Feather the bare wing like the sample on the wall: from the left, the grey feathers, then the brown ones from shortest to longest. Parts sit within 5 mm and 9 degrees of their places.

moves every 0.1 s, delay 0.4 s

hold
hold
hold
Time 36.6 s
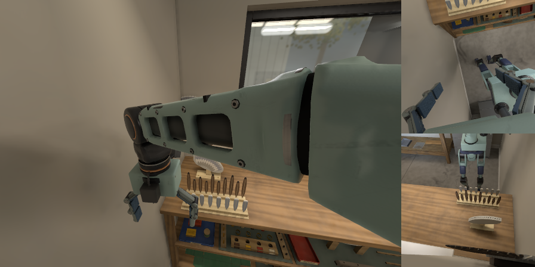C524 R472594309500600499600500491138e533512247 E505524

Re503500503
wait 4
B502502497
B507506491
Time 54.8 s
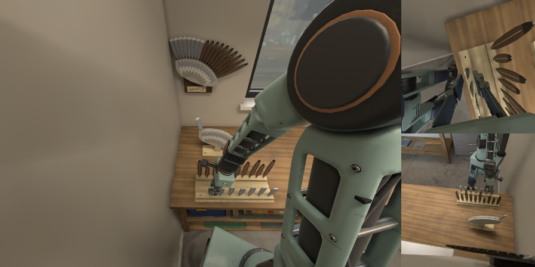C545 R511659313483598499503501600030e529511275 E524545

hold
R500500500
hold
hold
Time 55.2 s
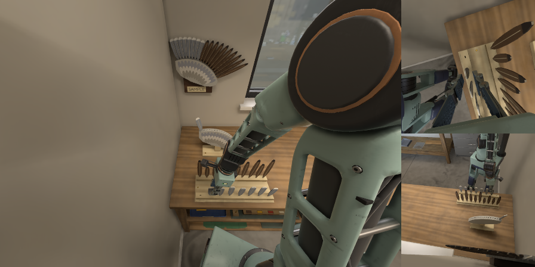C545 R511658313483598499503501600025e529511275 E524545

hold
R500498500
R500491500
R500482500
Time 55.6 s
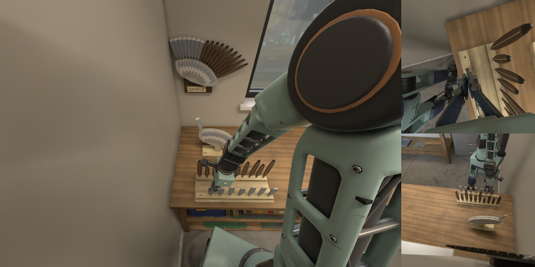C545 R511658313483598499502501600002e529511275 E524545

R500470501
R500459503500500500500
R500452505
R500450506
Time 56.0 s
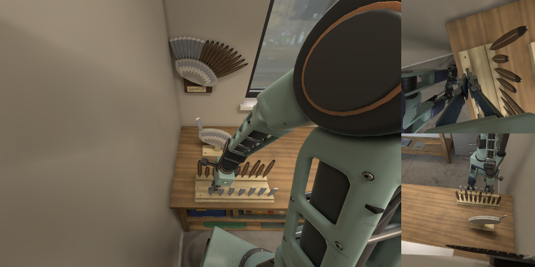C545 R511655313483598499503501600002e529510273 E524545

R500449507
R500449507
R499450509
R498450513500499500500
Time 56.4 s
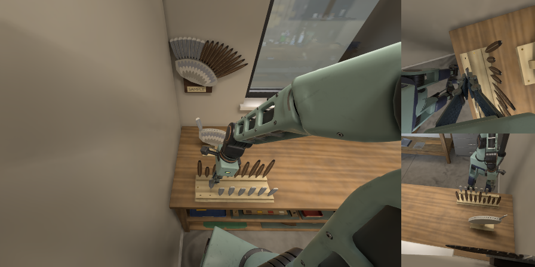C545 R511637315483598500503500600002e532505257 E524545

R498453520499497499500
R497458527499496498500
R495471538499494498500
R493484546499492497500
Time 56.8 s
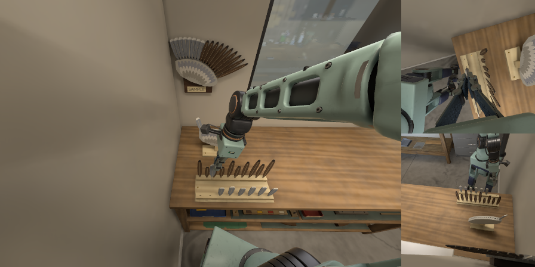C545 R511615319483598500502500600002e537503244 E524545

R493495551499491496500
R492500552500490496500
R492502551500490497500
R493503551500490497500e482520549
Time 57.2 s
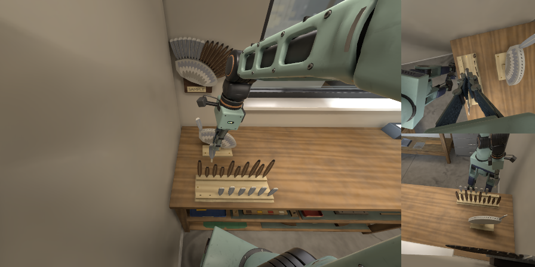C545 R510599332486599498495502600002e535504249 E524545

R493504552500490497500e482525548
R491503552500490497500
R491504551500491497500
R491506549501492497500
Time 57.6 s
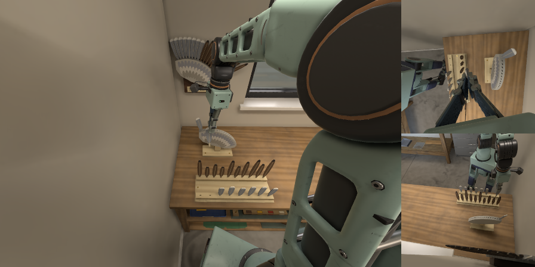C545 R507598354492599494481504598002e528509271 E524545

R489510544501494498500
R487514537501496499500
R491516524
R495514511
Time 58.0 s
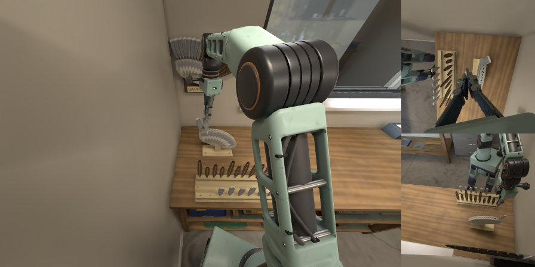C545 R504600376498600492467507594002e522523293 E524545

R499507503
hold
R500501501
hold
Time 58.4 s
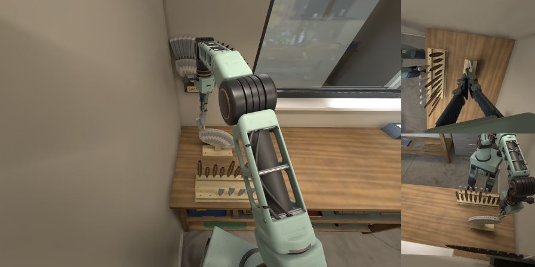C545 R500605389500600492463507592002e518539308 E524545

hold
R500501500
R499503500
R500505500
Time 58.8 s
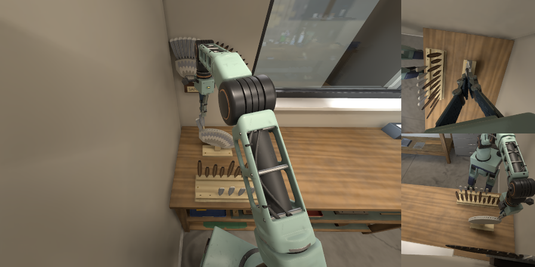C545 R500607390500600493463507592002e518539309 E524545

R500505500
R501505500
R501506500
hold
hold
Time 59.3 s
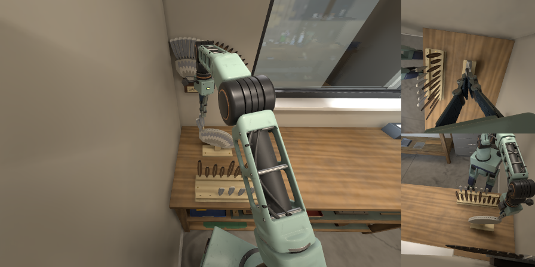C545 R500608390500600493463507592002e518540309 E524545

hold
hold
R501508500
R502516500
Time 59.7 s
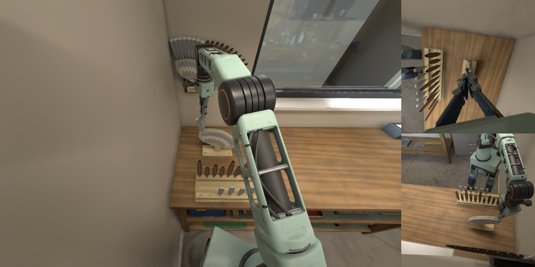C545 R500610390500600493463507592002e518539309 E524545

R502515500
R502508500500500499524
R501503500
hold
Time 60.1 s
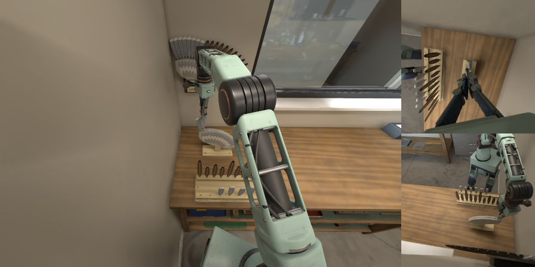C545 R500612390500600493463506592002e518539309 E524545

hold
hold
hold
hold
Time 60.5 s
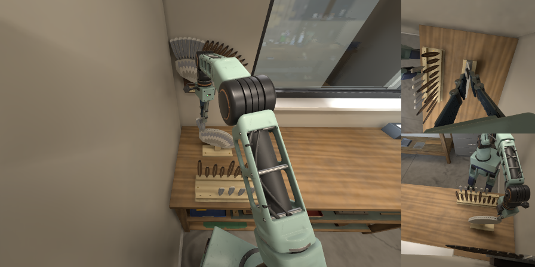C545 R501615390500600493463507592013e518540309 E524545

hold
R500490501
R500480499
R500474489
R500475476
R502485462500502501500
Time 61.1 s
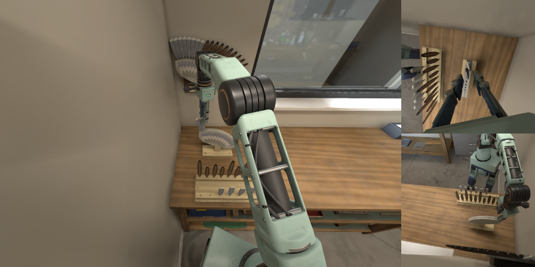C545 R501615390501600493463507592030e518540309 E524545

R506500451500504502500e506457455
R511510448500506502500
R515514450500507503500
R518517452499508503500
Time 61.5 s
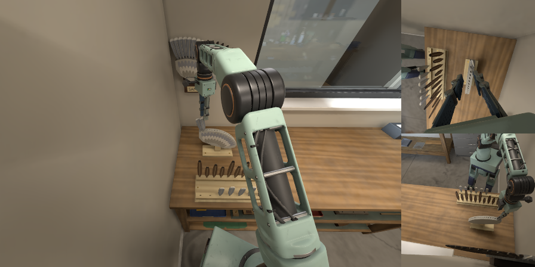C545 R501606385500600493463507593030e519533304 E524545

R519518451499509503500
R518517451500509504500
R518517451500509504500
R519517452499509503500
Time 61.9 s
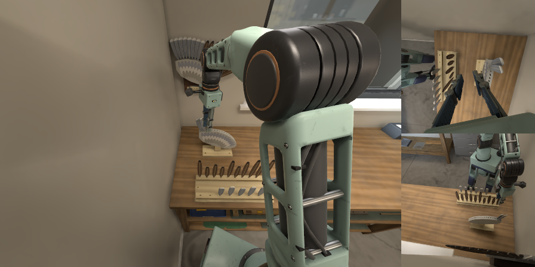C545 R505608364496600495470504595030e523516284 E524545

R518518452499509503500
R518520453500509503500
R517524456500508503500
R514531463499507502500
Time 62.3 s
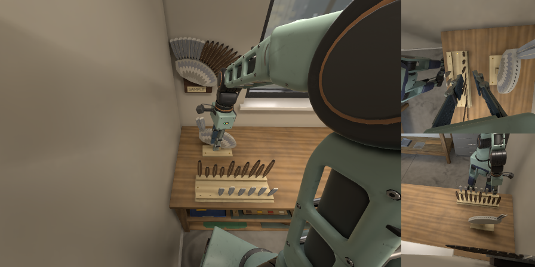C545 R513616343490599497484502599030e530508267 E524545

R511539471499506502500
R507544483
R504547492500501500500
R501544498
